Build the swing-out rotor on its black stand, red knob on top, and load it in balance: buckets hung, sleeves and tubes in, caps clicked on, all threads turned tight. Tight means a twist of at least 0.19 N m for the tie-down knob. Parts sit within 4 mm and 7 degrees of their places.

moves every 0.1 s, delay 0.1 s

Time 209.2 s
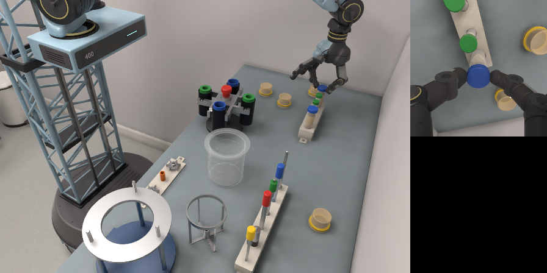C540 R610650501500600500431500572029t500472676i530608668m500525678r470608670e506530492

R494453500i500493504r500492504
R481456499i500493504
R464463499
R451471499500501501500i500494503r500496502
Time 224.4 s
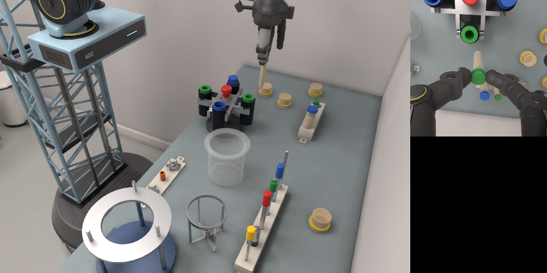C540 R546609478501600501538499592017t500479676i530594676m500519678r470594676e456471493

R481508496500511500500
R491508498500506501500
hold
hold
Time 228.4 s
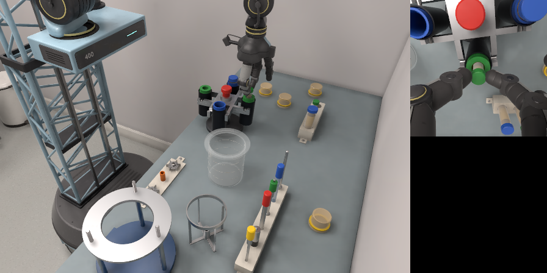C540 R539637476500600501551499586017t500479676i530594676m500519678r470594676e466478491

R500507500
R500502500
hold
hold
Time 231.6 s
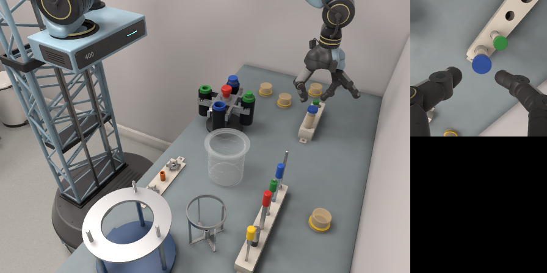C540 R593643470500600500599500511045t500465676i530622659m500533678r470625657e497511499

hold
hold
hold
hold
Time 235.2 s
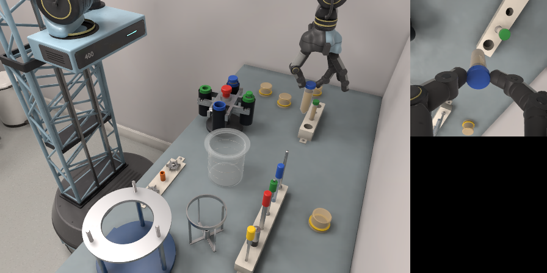C540 R584626469501600500600499498029t500473676i530602673m500524678r470598675e490500501

R446479496500512501500i500496502e464462510
R445480495500512501500e463464510
R445480495500511501500i500499500r500499501e462466508
R445481495500511501500i500499500
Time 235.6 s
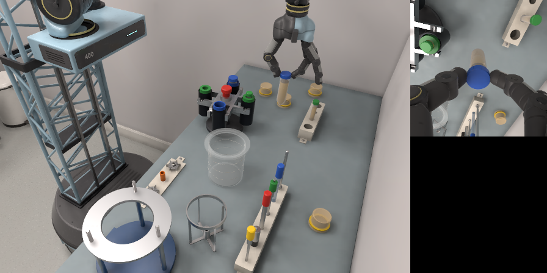C540 R562617468501600500598499481029t500473676i530598675m500524678r470594676e475484504

R445481495500512501500
R444481496500512501500i500497501
R445481496500512501500
R444483495500511501500
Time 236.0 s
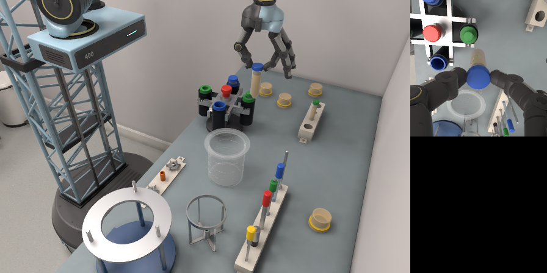C540 R536609466502600500593498463029t500473676i530596676m500524678r470594677e453468507

R445490495500511501500
R448500495500511501500
R463512497500507501500
R480520498500503501500
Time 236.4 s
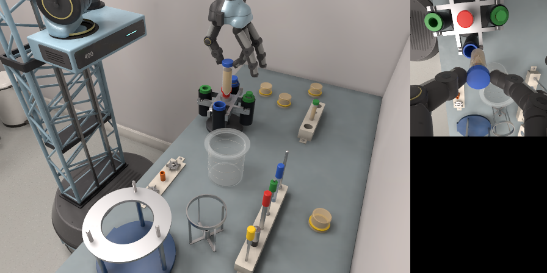C540 R517607465502600499587498451029t500473676i530596676m500524678r470594677e441462507

R493516499
hold
R500500500
hold
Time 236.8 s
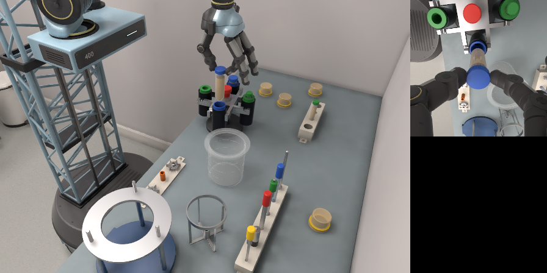C540 R514612464501600499587499450029t500473676i530596676m500524678r470594677e441462507

hold
hold
R500507500
R501514501
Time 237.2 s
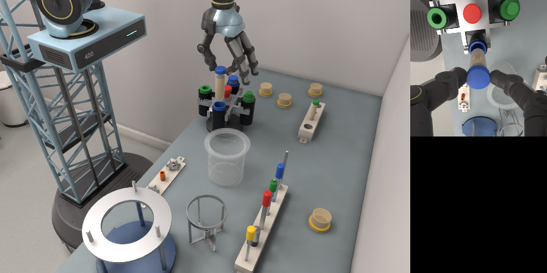C540 R514612464501600499587499450029t500473676i530596676m500524678r470594677e441462507

R501517501
R500515500
R499518500
R500523500
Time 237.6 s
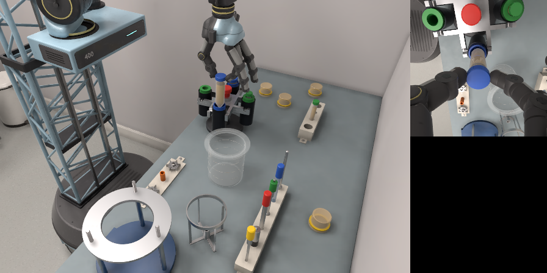C540 R514619464501600499587499450029t500473676i530596676m500524678r470594677e446464506

R501531500
R499537500e528516495
R499535500
R500529500
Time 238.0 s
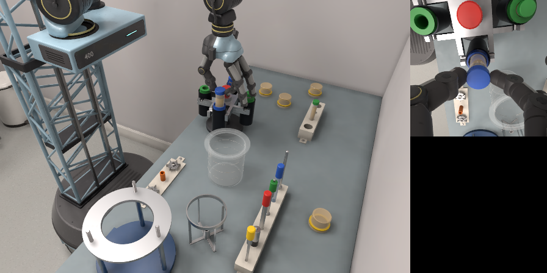C540 R514633464501600500587499450029t500473676i530596676m500524678r470594677e455469504

R500520500
R499514499
R500507500
hold
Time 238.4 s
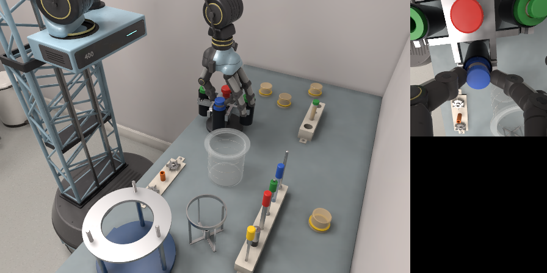C540 R514641464501600500587499450029t500473676i530596676m500524678r470594677e462474501

R500500500
hold
hold
Ri500499500
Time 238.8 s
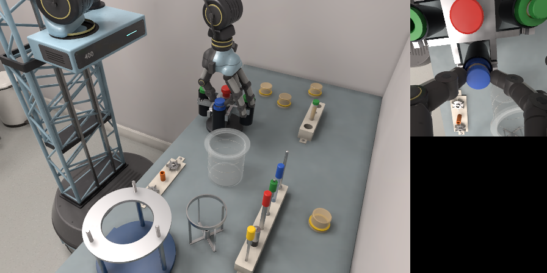C540 R515641464501600499587499450029t500473676i530596676m500524678r470594677e462474501

R500500500500501500500t500504499m500495499
Rt500499500i500501500m500500501
Ri500501500m500501500
R500497500t500499500
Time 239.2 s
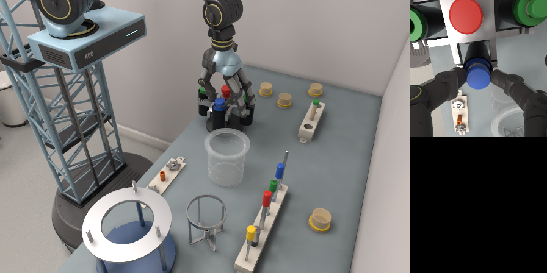C540 R515641464501600499586499449031t500472676i530596676m500526679r470594677e462474501

R500485500t500499500m500501499
R505472501500499500500t500501500m500499500
R522471504500497500500t500500499m500500499
R540480507500494500500t500500499i500514492m500501500r500515492
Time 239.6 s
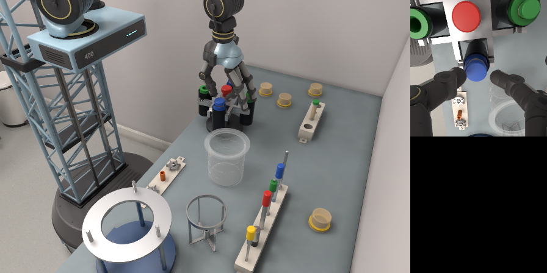C540 R516633465501600499587498450032t500471676i530596676m500526678r470594677e459471503

R554493509500492501500t500499500i500517491m500501500r500520489
R558502511500492501500i500517490r500524485
R558505511500492500500i500516489r500516489
R559506511500491499500r500511491
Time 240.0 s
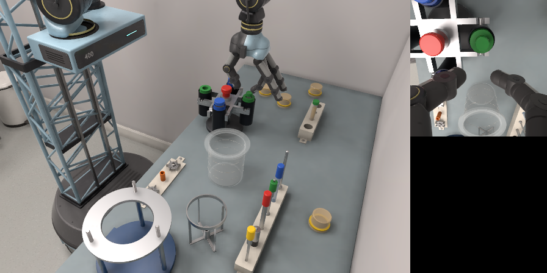C540 R538631469500600499591500460033t500471676i530613667m500527678r470616665e465476506

R558506511500491499500i500509492r500506495
R558506511500492499500i500505496r500503497e531528504
R558506512500492499500i500504496r500504496e531530504
R558506511500491499500r500503497e530532502
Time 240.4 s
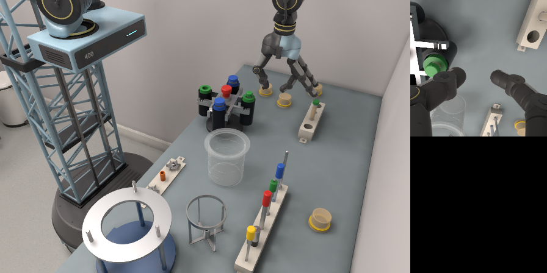C540 R562633473500600500596500471033t500470676i530621661m500527678r470622659e478487507

R558506510500491499500i500505496r500504496e530534500
R558506510500492499500e530536499
R557509511500492499500e530539498
R552513510500492499500i500501499e528542498
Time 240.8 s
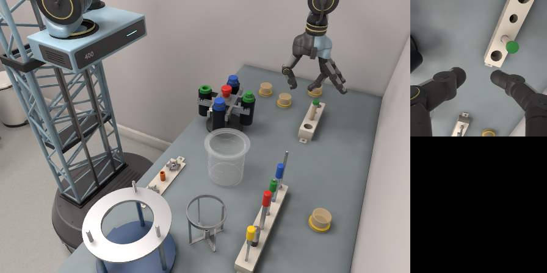C540 R586636478500600500599500483033t500470676i530625657m500527678r470622660e491501507

R537520506500495499500e522536498
R520523503e515526498
R507516501501499498500e507512499
R501506500e501502499
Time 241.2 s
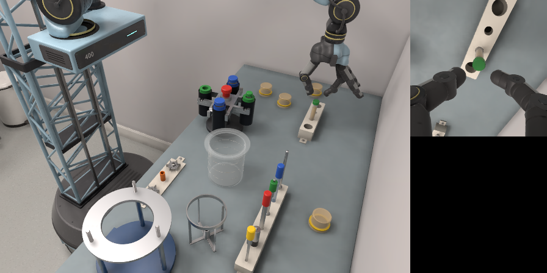C540 R599644480500600500599500490033t500470676i530625657m500527678r470622660e502518506

R499500500500500499500e499498500
hold
hold
hold
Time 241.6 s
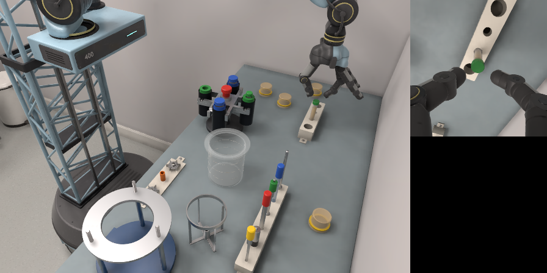C540 R599644480500600500599500490033t500470676i530625657m500527678r470622660e502517506

hold
hold
hold
hold
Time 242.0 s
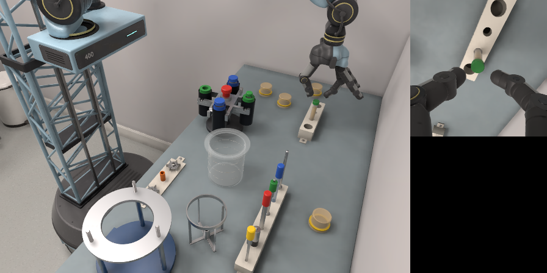C540 R599644480500600500599500490033t500470676i530625657m500527678r470622660e502517506

hold
hold
hold
R500508501
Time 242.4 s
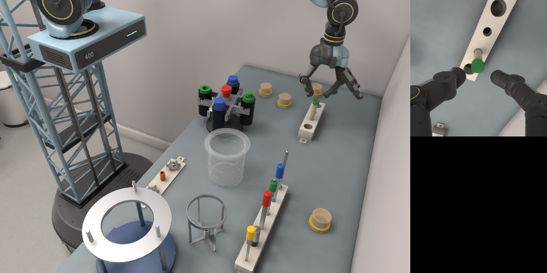C540 R599644480500600500599499490033t500470676i530625657m500527678r470622660e502517506

R500515502
R500519502
R500516501t500501500m500499500r500503497
R500510500t500504500m500495500
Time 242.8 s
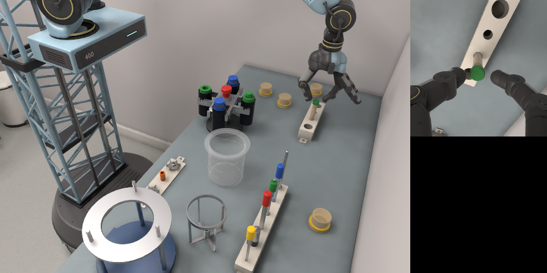C540 R599651481500600500599500490033t500470676i530625657m500527678r470622660e503521506

R500505499
Rt500504500m500495500
Rt500504500m500495500
Rt500504500m500495500
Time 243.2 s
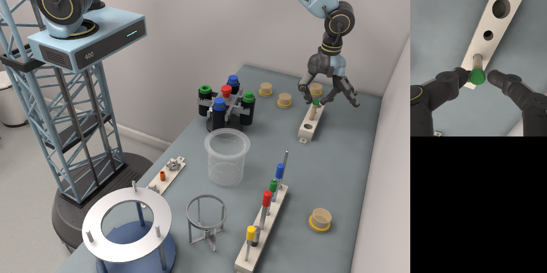C540 R599652481500600500599500490024t500474676i530625657m500522678r470621660e504521506

Rt500504500m500495500
Rt500501500m500499500
Rt500502499i500498501m500496498r500503497
Rt500505498i500494505m500492496r500499500
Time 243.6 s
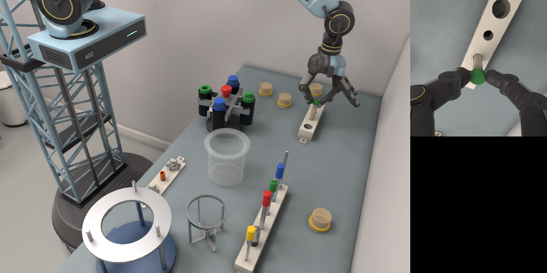C540 R599652481501600500599499490020t500476676i530625657m500519678r470621660e504521506

Rt500506498i500493506m500490496r500495504
Rt500506498i500492506m500490497r500493505
Rt500507498i500492506r500494504
Ri500492506r500496502
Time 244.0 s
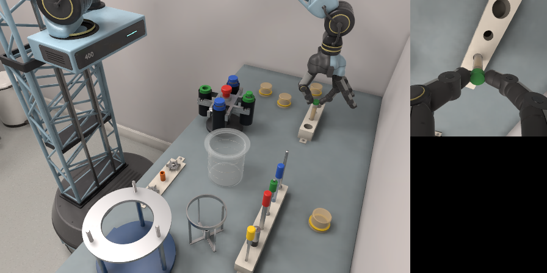C540 R599652481500600500599500490017t500477675i530617663m500518677r470611668e504521506

Ri500492505m500490497
Rt500507498i500492505m500489496r500503498
Ri500492505r500504497
Ri500492505r500504497
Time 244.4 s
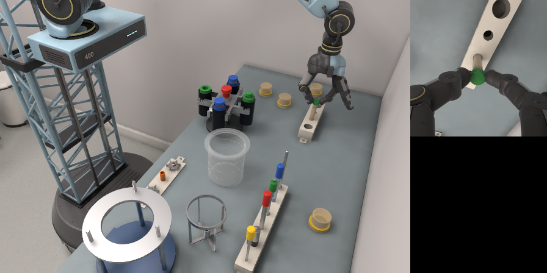C540 R599652481500600500599499490017t500478675i530607670m500518678r470604673e504521506

Ri500492505
Ri500492504
hold
R500498500
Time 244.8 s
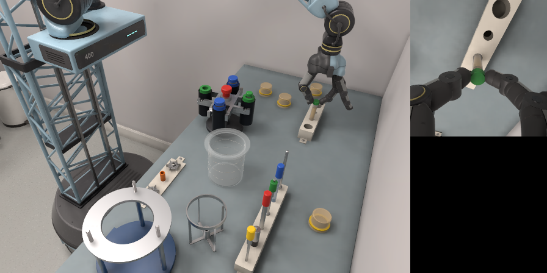C540 R599652481500600500599499490017t500478675i530598675m500518678r470602674e504521506

R500487500i500497501
R500472500
R499457500500495500500
R497450500500490500500
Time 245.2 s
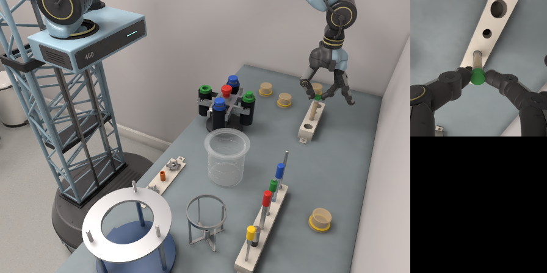C540 R599645481501600500600499490017t500478675i530594676m500518678r470602674e502518506

R493447500500485500500
R486446501500481500500
R477447502500479501500
R468452502500480501500
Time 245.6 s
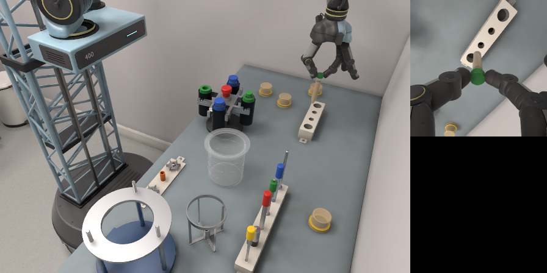C540 R595623481501600500599499514017t500478675i530594676m500518678r470602674e494505505

R459460503500480501500e463456500
R452468504500480501500e459456501
R447476505501479501500e457459499
R445483505501479501500
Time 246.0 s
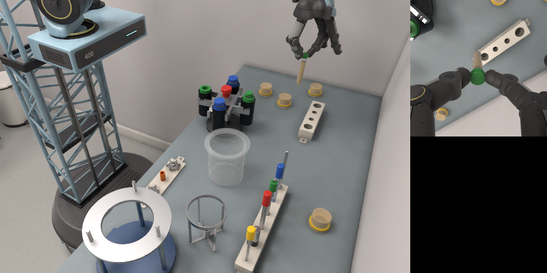C540 R578608483501600500591499541017t500478675i530594676m500518678r470602674e479487505

R443489504500480501500
R442493504500480501500
R441497505500480501500
R441499504500480501500
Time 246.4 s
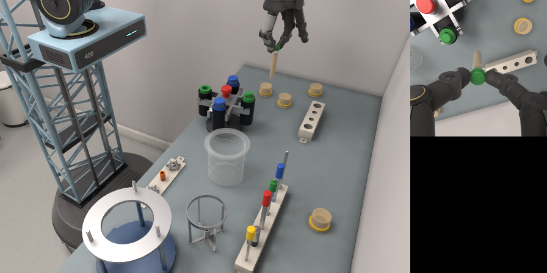C540 R552603485501600500572499569017t500478675i530594676m500518678r470602674e456470503

R441501505500480501500
R442502505500479501500
R442503505501479501500
R442505505501480501500
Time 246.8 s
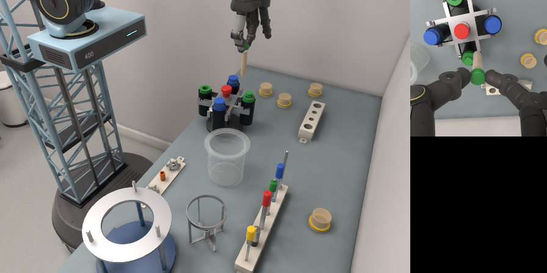C540 R531604487501600500552499585017t500478675i530594676m500518678r470602674e443463503

R443508505500480501500
R446511505500481501500
R458515503500484501500
R472518502500488501500
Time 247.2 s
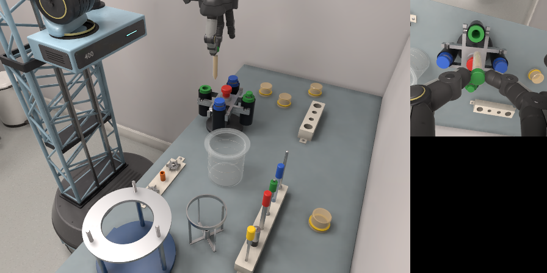C540 R506608489501600501524499597017t500478675i530594676m500518678r470602674e425457504

R486514501500493501500
hold
hold
hold
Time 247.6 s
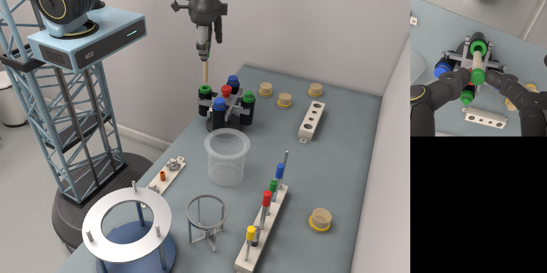C540 R503612490500600501518499598017t500478675i530594676m500518678r470602674e426457504

R500507501
R499514502
R499517502
R500516500
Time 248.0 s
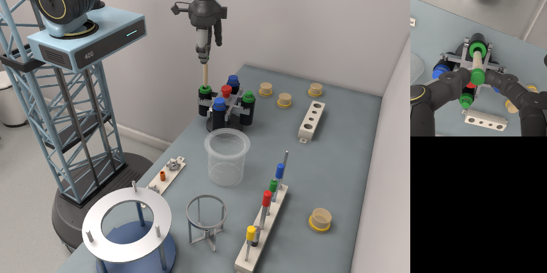C540 R502616490500600501518499598017t500478675i530594676m500518678r470602674e428457503

R500518499
R500523499
R501531499e527511496
R500537500e533514495
